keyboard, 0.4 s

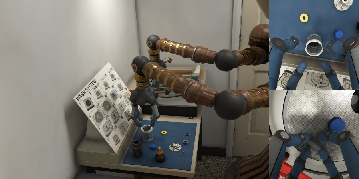R 64 731 1558, 0 100 0, -26 0 -96, 37, tips 0 -29 179, 28 0 179, 0 28 179, -28 0 179. L -14 713 1159, 0 100 0, 66 0 -75, 59, tips 0 39 179, 40 0 179, 0 -39 179, -39 0 179. Camera 1679, -4 43 90, 100 10 0

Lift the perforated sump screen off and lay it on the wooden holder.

R> thumb 0 -2 0 index -5 0 0 middle 0 3 1 ring 6 0 0 L> x1
